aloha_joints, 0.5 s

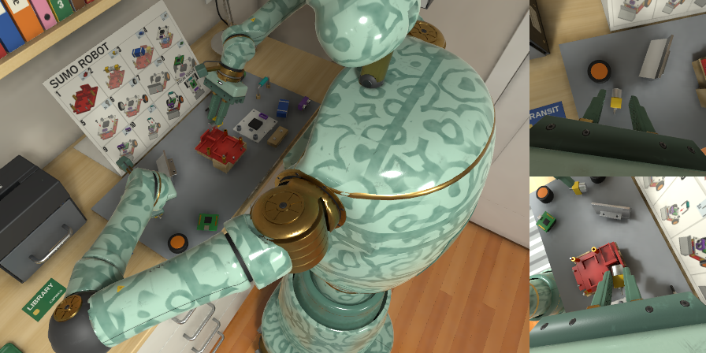R joints 106 36 -117 106 -94 45 -27, 482 -70 104, 9 47 -88, 98 -20 -1, 20. L joints 83 61 -99 124 -148 64 30, 467 213 66, 42 -22 -88, -46 -89 0, 42. Torso joints 303. Base. Camera -42 491 897, 31 -49 -82, -84 -55 1
[1.447, 1.064, -1.727, 2.163, -2.578, 1.120, 0.521, 0.38, 1.845, 0.630, -2.042, 1.851, -1.638, 0.782, -0.466, 0.18, 0.303, 0.000, 0.000, 0.000]

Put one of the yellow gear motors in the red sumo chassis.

[1.447, 1.064, -1.727, 2.162, -2.577, 1.119, 0.521, 0.38, 1.806, 0.595, -1.995, 1.767, -1.490, 0.873, -0.825, 0.00, 0.303, 0.000, 0.000, 0.000]
